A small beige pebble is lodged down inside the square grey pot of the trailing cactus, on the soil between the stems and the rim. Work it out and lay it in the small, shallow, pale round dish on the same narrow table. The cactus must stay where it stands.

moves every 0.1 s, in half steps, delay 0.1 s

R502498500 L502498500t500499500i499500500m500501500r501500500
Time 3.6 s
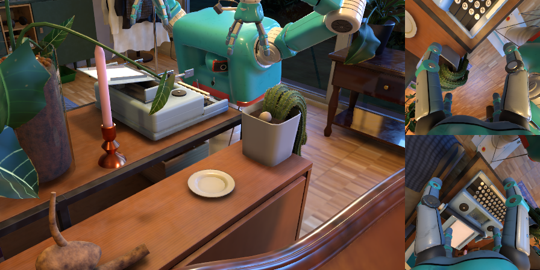C529 R460567562501600500570500429126t500427623i572500623m500572623r428500623e446533630 L533577521500600499430501572126t500573623i573500623m500427623r427500623e600552520

L502498490500506500500t500491500i491500500m500509500r509500500
L506498475500514500500t500488500i488500500m500512500r512500500
L511502457500522500500t500489500i489500500m500511500r511500500
L515506442500530500500t500492500i489500500m500511500r511500500
L515508432500536500500t500494500i489500500m500511500r511500500
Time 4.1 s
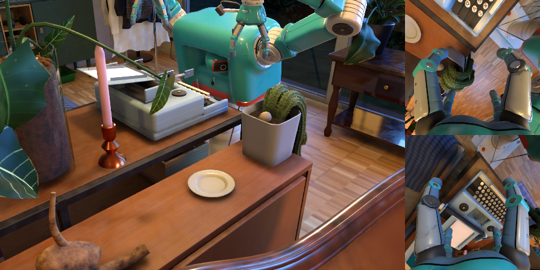C529 R460568562501600500570500429126t500427623i572500623m500572623r428500623e446533630 L535578514501600500440501580107t500560623i560500623m500440623r440500623e601554519

L516510430500536500500t500495500i489500500m500511500r511500500
R500496502 L516514430500536500500t500495500i489500500m500511500r511500500
L516518430500538500500t500494500i489500500m500511500r511500500
L515520432500538500500t500492500i489500500m500511500r511500500
L515522434500538500500t500491500i495500500m500505500r505500500
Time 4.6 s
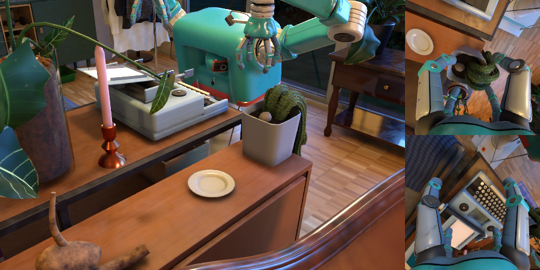C529 R460567562501600500570500429126t500427623i572500623m500572623r428500623e446533630 L539583494501600501470499595081t500551624i544500624m500456624r456500624e601558516

L514526437500538500500t500491500i495500500m500505500r505500500
L513530441500536500500t500491500
L512528453500530500500t500497500i492500499m500508499r508500499
L508524469500522500500t500490497i481500495m500519495r519500495
L506514485500514500500t500498500i501500500m500499500r499500500
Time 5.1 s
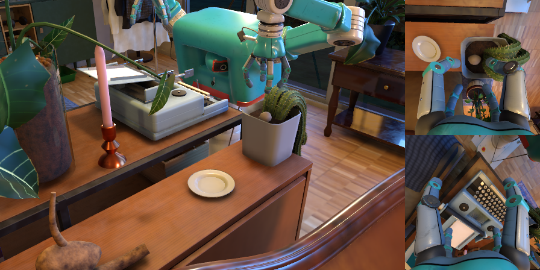C529 R460567562501600500570500429126t500427623i572500623m500572623r428500623e446533630 L542591479502600502501498600061t500540624i535500623m500465623r465500623e600561514

L503504495
hold
Lt500501500
hold
hold
